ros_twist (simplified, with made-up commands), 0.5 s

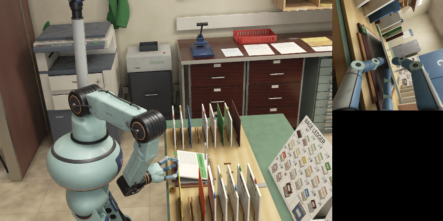R 351 -38 59, 82 56 -6, 48 -64 59, 24, tips 0 -19 146, 16 10 147, -19 11 147. Base. Camera 309 -1528 1058, 1 90 -44, 100 -4 -5

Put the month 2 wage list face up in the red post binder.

twist: {linear: {x: -0.011, y: -0.029, z: 0.124}, angular: {x: -0.09, y: 0.14, z: -0.05}}
gripper: {position: 0.026}
thumb: {thumb_x: 0.000, thumb_y: -0.002, thumb_z: 0.000}
index: {index_x: 0.000, index_y: 0.000, index_z: 0.000}
middle: {middle_x: 0.004, middle_y: -0.006, middle_z: 0.000}
cmd_vel: {linear: {x: 0.000, y: 0.000}, angular: {z: 0.000}}
